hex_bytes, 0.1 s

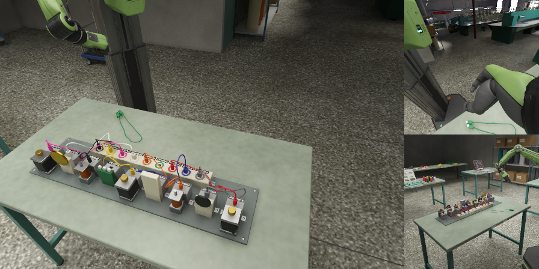R -445 425 1032, -28 80 53, 91 5 41, 16, tips 15 25 124, 15 69 125, 6 43 74, -10 40 66. Base. Camera 796, -1 66 75, 100 1 0

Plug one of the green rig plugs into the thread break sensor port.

7A9811871800800800D3F800800800800800800800800800800800800800800800
